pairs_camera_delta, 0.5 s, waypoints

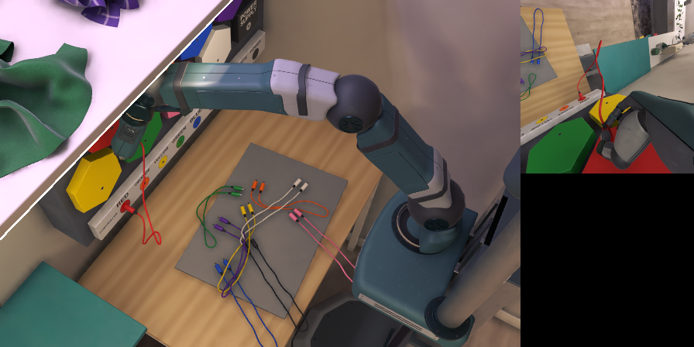R -285 -80 1159, -27 -15 95, -43 90 2, 2, tips 16 35 107, 18 57 109, 6 45 62. Base. Camera 1493, 1 -55 -83

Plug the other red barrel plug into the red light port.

position x=-5 y=-3 z=-7 rotation rx=+0.0 ry=-0.7 rz=+1.0 grip=-2 thumb thumb_x=+3 thumb_y=+10 thumb_z=-6 index index_x=+2 index_y=-10 index_z=-6 middle middle_x=+0 middle_y=+0 middle_z=-1 | base forward=+0 left=+0 turn_left=+0.0
